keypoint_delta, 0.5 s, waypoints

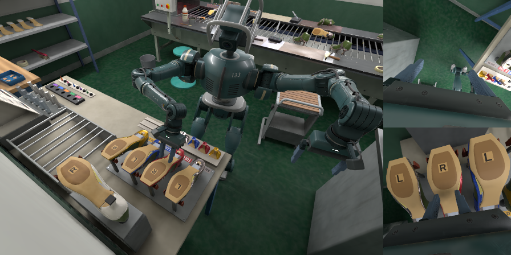R -90 647 442, -22 90 -37, -85 0 52, 37. L 400 493 317, 0 100 0, -94 0 35, 110. Base. Camera 1620, 2 72 69, 100 -3 0

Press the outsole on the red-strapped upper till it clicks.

R469496454502512532526511519 L500500500500500500500500500 B500500500
